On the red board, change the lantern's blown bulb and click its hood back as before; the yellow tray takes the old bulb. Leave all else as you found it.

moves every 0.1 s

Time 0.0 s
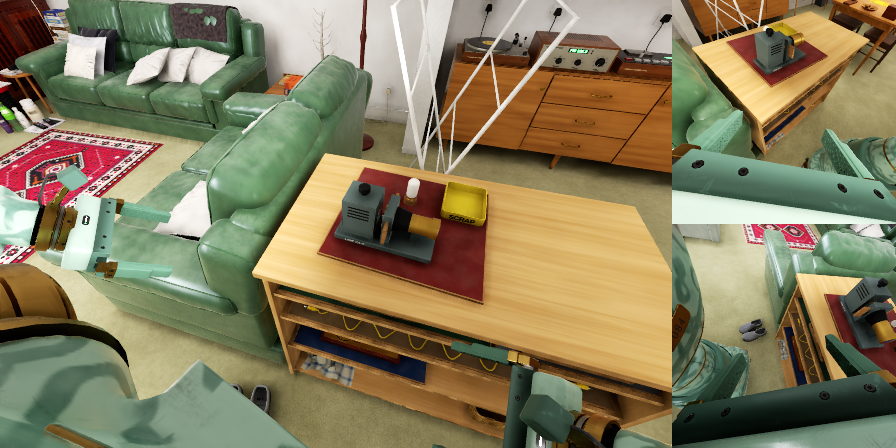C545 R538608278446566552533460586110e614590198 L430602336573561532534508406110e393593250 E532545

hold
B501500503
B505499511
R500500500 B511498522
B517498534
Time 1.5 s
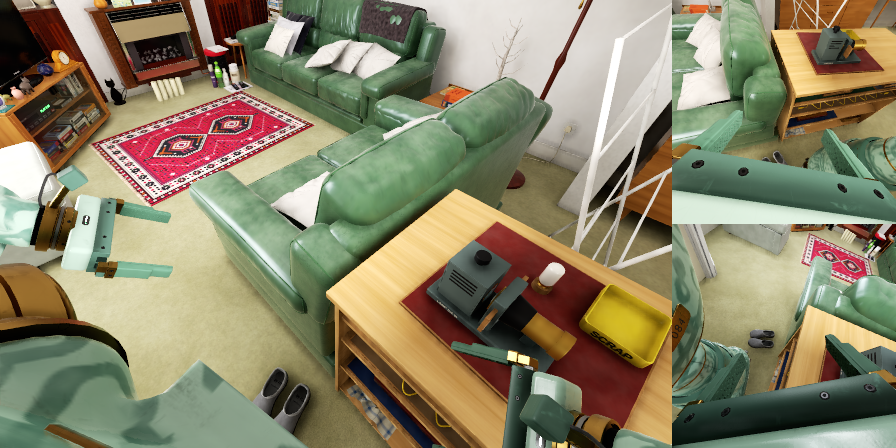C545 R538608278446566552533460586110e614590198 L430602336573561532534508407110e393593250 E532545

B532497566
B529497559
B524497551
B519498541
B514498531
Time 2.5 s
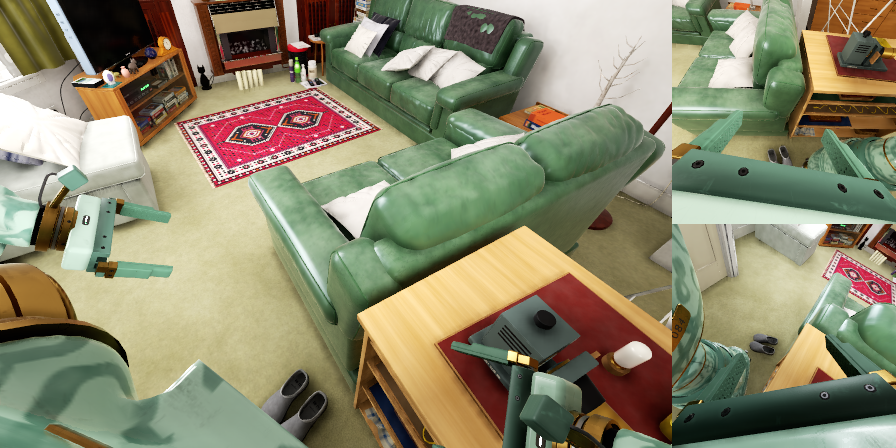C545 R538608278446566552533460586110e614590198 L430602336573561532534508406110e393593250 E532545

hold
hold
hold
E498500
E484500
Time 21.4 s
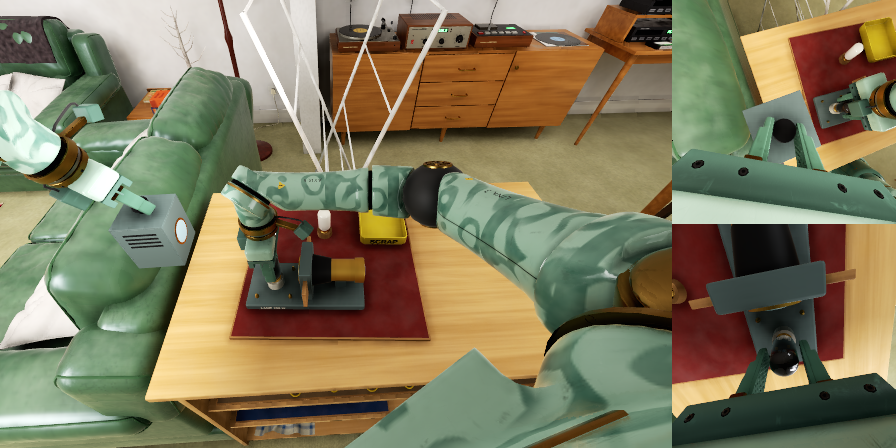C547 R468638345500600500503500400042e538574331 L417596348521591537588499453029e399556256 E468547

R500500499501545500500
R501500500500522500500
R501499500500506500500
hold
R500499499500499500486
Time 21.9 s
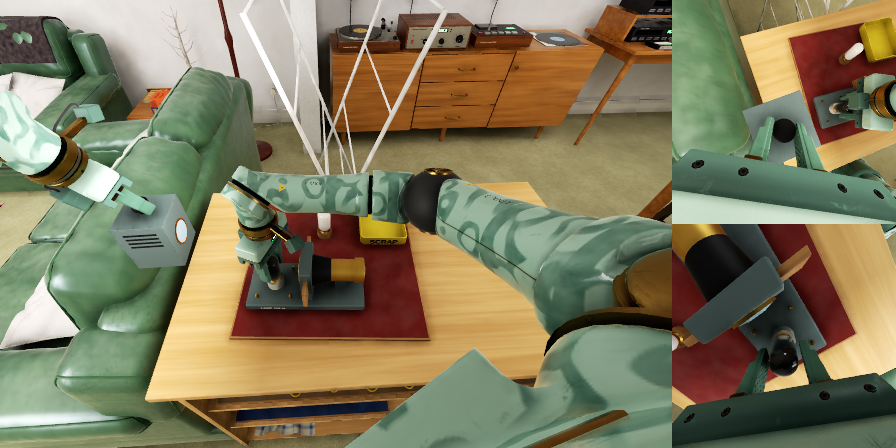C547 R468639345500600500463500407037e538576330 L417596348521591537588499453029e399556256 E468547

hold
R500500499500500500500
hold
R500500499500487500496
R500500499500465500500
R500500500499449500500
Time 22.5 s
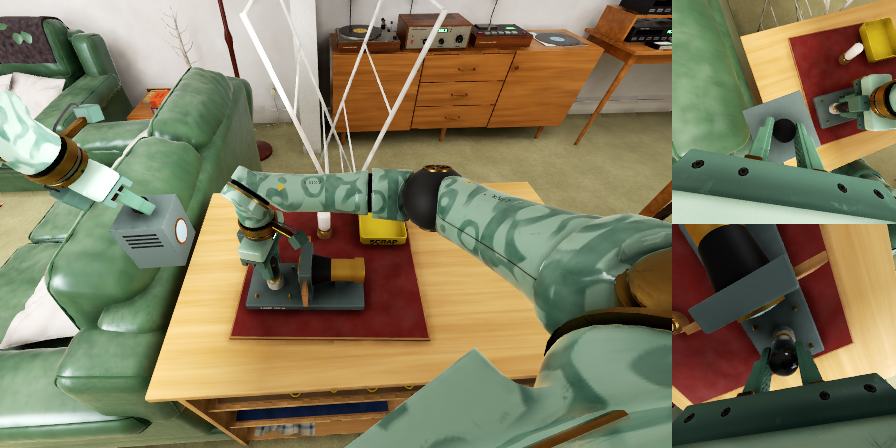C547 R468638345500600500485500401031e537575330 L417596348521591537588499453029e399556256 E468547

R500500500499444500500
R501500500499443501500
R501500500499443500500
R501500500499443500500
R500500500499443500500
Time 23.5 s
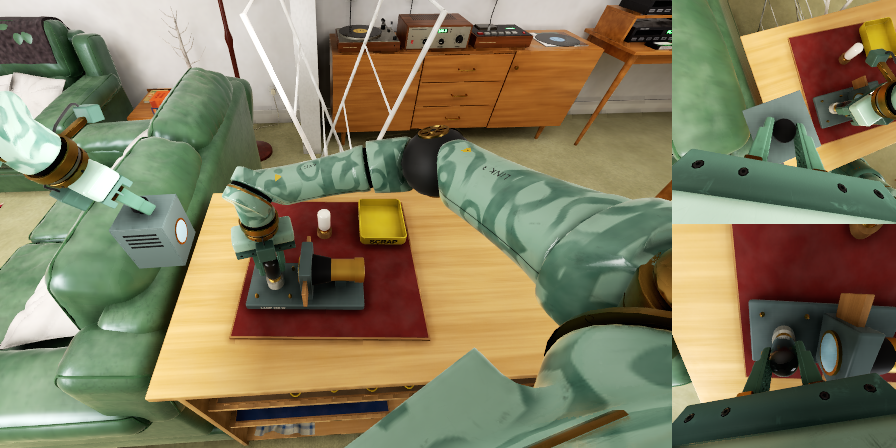C547 R468638345499600500597501525031e536562335 L417596348521591537588499453029e399556256 E468547

R500500501500443500500
R500500501500443500500
R500500501499443500500
R500500501499443500500
R500500501499443500500
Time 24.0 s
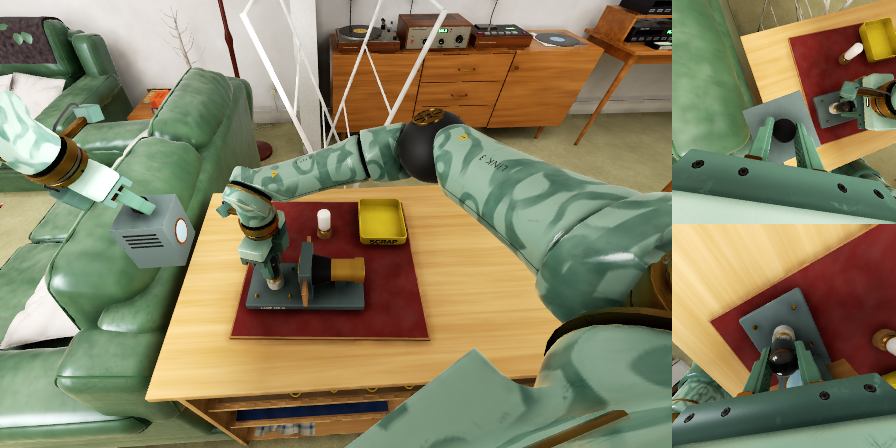C547 R468638345500600500517500599031e534557336 L417596348521591537588499453029e399556256 E468547

R500500500499443500500
R500500500499442500500
R500500500499443500500
R500500500498443500500
R500500500498442500500
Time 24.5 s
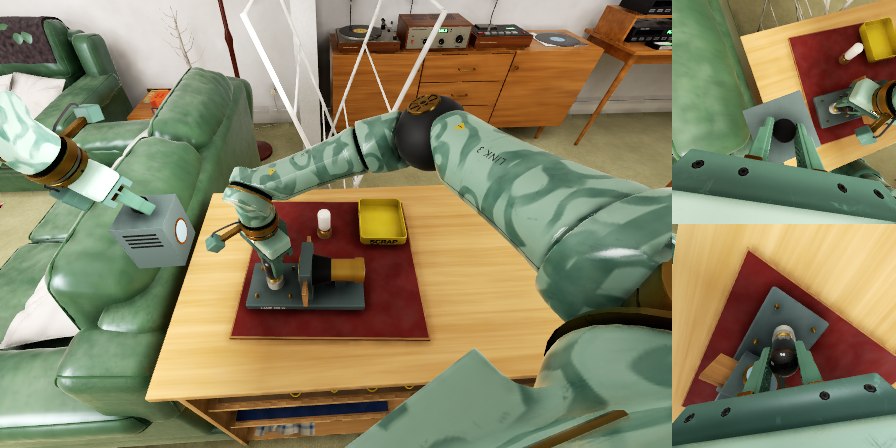C547 R468638345499600501430499572031e533553336 L417596348521591537588499453029e399556256 E468547

R500500500498443499500
R501500500499443499500
R501500500499443499500
R501500500499456499500
R501501500499477499500
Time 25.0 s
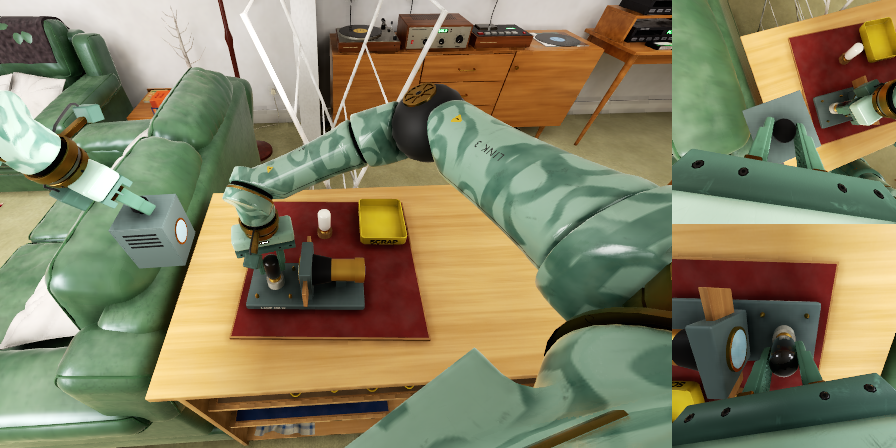C547 R468638345499600500404499472031e531549336 L417596348521591537588499453029e399556256 E468547

hold
hold
hold
R500500500500500500500
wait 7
R500500500500500500511
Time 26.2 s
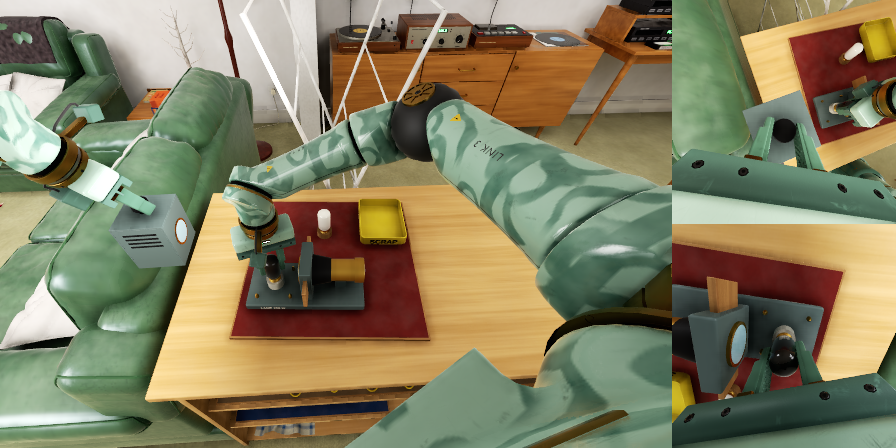C547 R468638345499600500406499466031e531549336 L417596348521591537588499453029e399556256 E468547

hold
hold
hold
R501499499500506500500
R501499499500526499500
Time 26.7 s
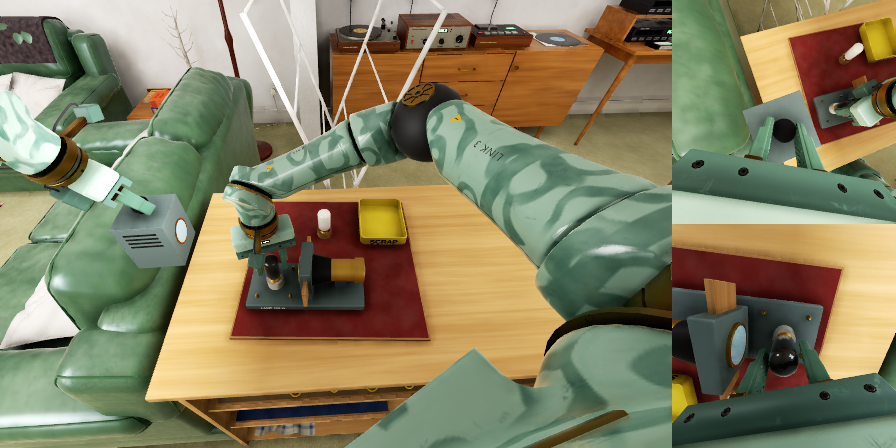C547 R468638345499600500405499469042e531549336 L417596348521591537588499453029e399556256 E468547

R501500499500546499500
R501500499501555499500
R501500500501557500500
R500500499501558500500
R500500500501557500500
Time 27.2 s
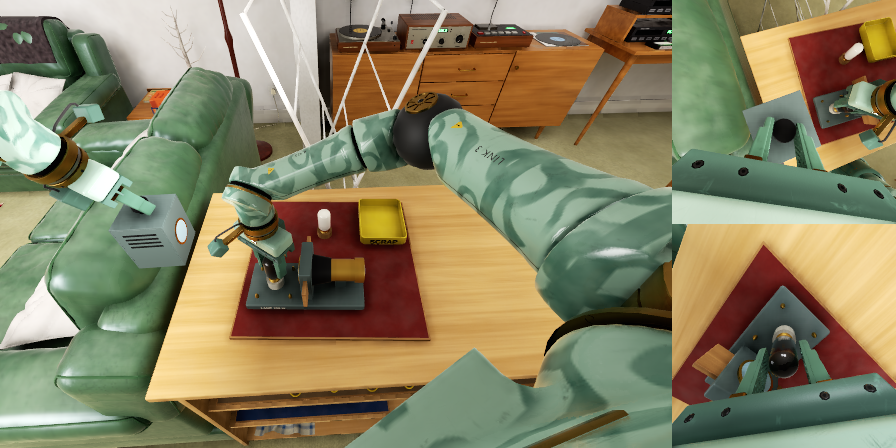C547 R468638345500600500426500567042e532552336 L417596348521591537588499453029e399556256 E468547

R500499500501557500500
R501499500501557500500
R500499499501557500500
R500500499501557500500
R500500499501557500500
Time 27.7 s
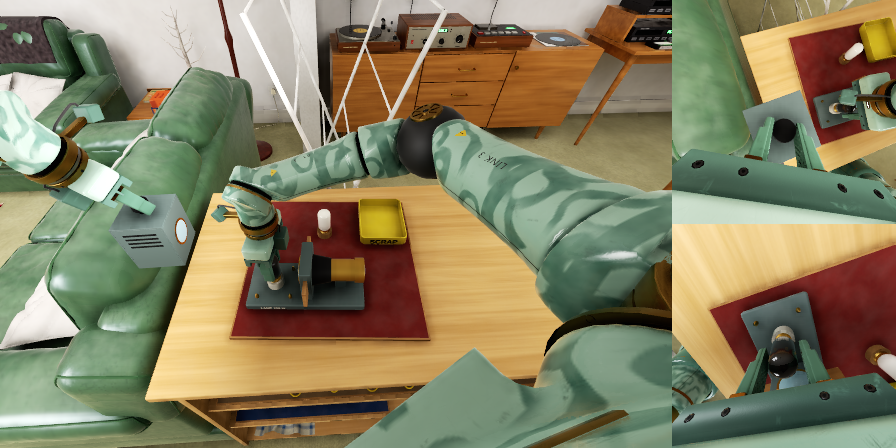C547 R468638345500600500521500598042e534556336 L417596348521591537588499453029e399556256 E468547

R500499499501557500500
R501499499501557500500
R501500499501557499500
R500500500501557500500
R499500499501557500500
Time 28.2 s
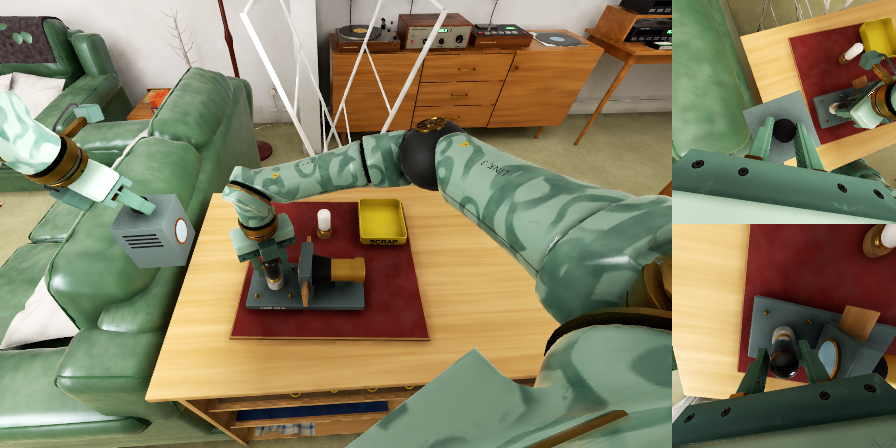C547 R468638345500600500595500531042e535560335 L417596348521591537588499453029e399556256 E468547

R500499499500557500500
R500499499500557500500
R501499500501557500500
R501500499501557499500
R500500499501556499500
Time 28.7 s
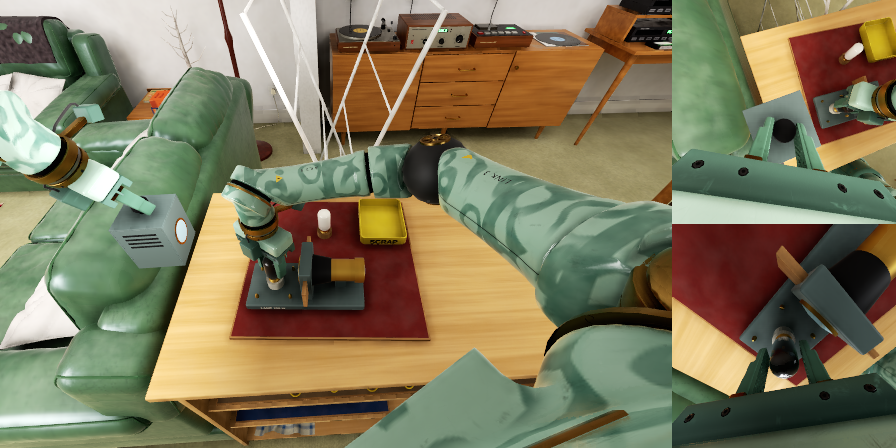C547 R468638345500600500575500434042e537566334 L417596348521591537588499453029e399556256 E468547

R499499499501557500500
R500499499501558500500
R501499500500557500500
R500500500500557500500
R500500499501552500500
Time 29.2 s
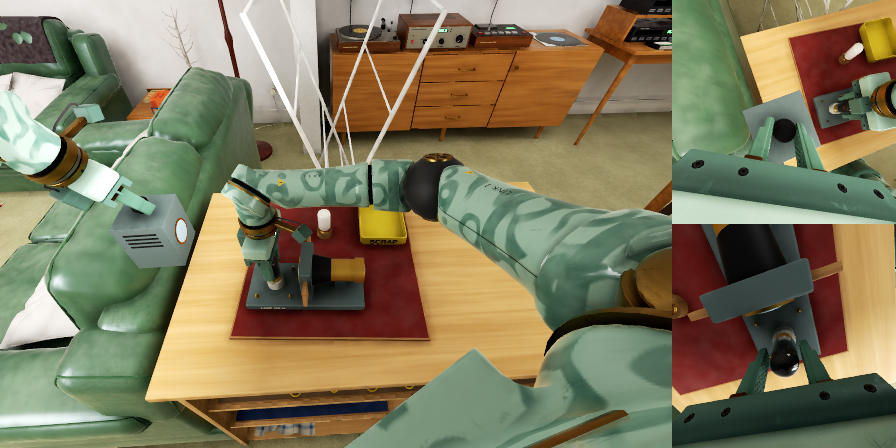C547 R468638345500600500490499400042e538572332 L417596348521591537588499453029e399556256 E468547

R500500499501531500500
R500499499500511500500
hold
R500500500500500500486
R501500500
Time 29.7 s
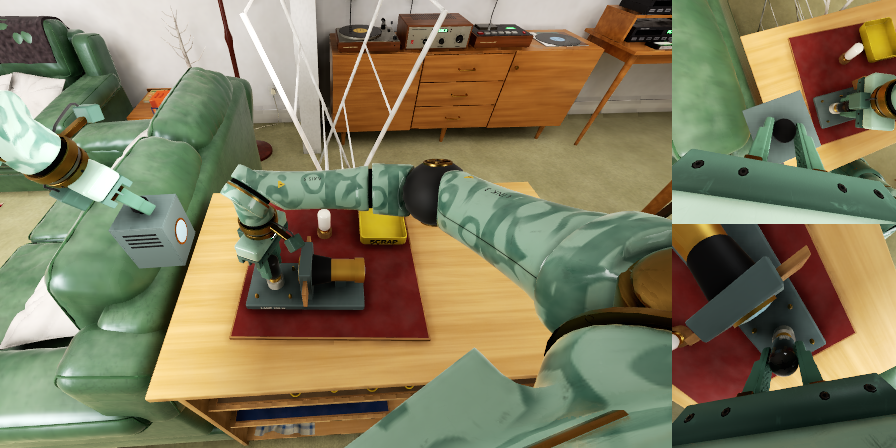C547 R468638345500600500462500407031e538573331 L417596348521591537588499453029e399556256 E468547

hold
hold
R501500499500494500496
R501499499500474500500
R501499499500454500500
R501499499499444500500
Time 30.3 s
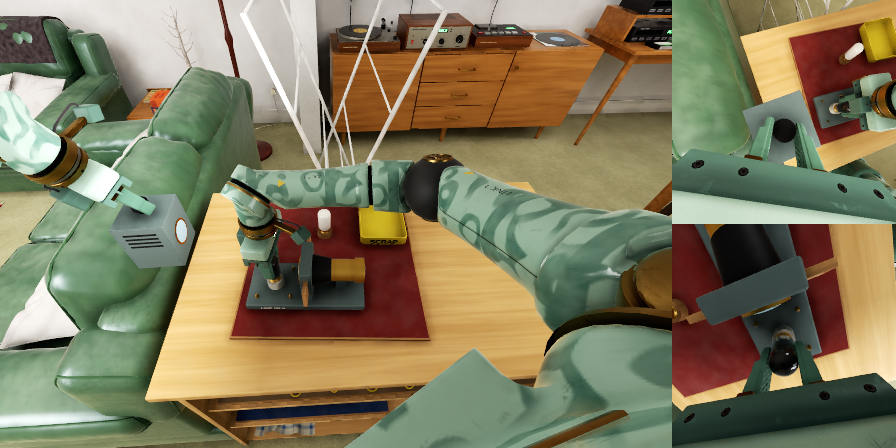C547 R468638345500600500486500401031e538571332 L417596348521591537588499453029e399556256 E468547

R501499500499442500500
R501499500499442500500
R501499500499442500500
R501499501499442500500
R501499501499442500500
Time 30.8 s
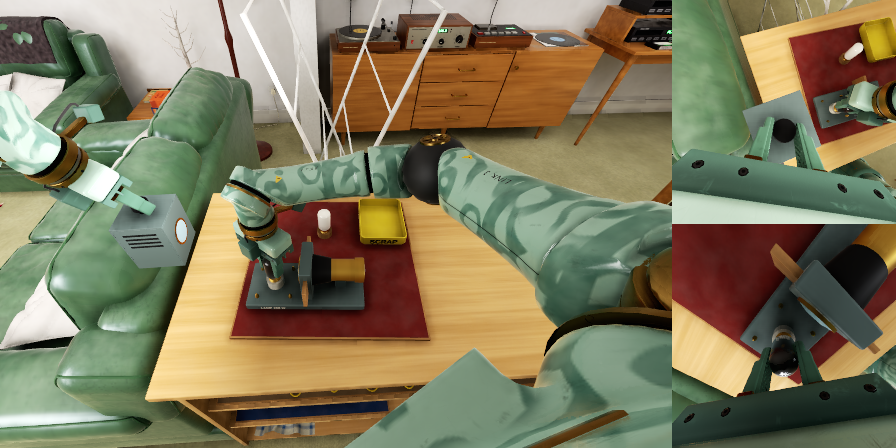C547 R468638345499600500585501447031e537565334 L417596348521591537588499453029e399556256 E468547

R501499501499443500500
R501499501499443500500
R501499502499443499500
R500499502500442500500
R500499502500442500500
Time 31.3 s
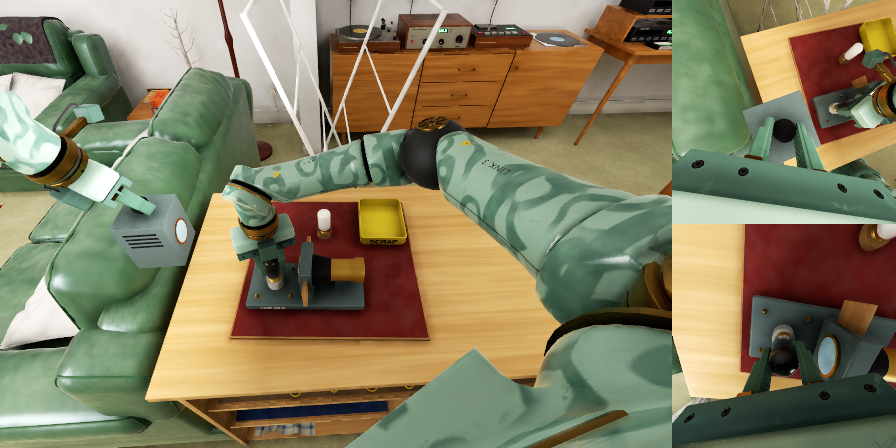C547 R468637345499600499589501546031e535560336 L417596348521591537588499453029e399556256 E468547

R500499502500442500500
R500499501500443500500
R500499501499442500500
R499499501499443500500
R499499501499442500500
